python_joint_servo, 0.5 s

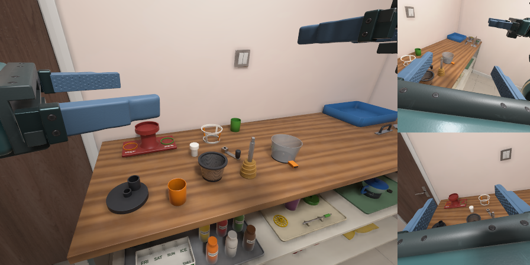R joints 25 95 34 139 -101 59 51, 367 -261 479, 97 24 -7, 24 -97 1, 110. L joints 63 24 -15 140 -109 77 26, 337 27 421, 44 -89 -7, -90 -44 -4, 110. Torso joints 374. Base. Head -11 27. Camera 119 -16 472, 88 -17 -45, -19 -98 0
right.servo_j([0.435, 1.657, 0.590, 2.435, -1.761, 1.035, 0.897])
right.gripper.move(0.110)
left.servo_j([1.097, 0.414, -0.261, 2.450, -1.906, 1.344, 0.455])
left.gripper.move(0.110)
torso.move(0.374)
base.move(0.000, 0.000, 0.000)
head.move(-0.188, 0.466)

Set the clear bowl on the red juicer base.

right.servo_j([0.436, 1.649, 0.590, 2.434, -1.761, 1.038, 0.891])
left.servo_j([1.100, 0.411, -0.265, 2.448, -1.910, 1.344, 0.456])
base.move(0.094, -0.081, -0.279)
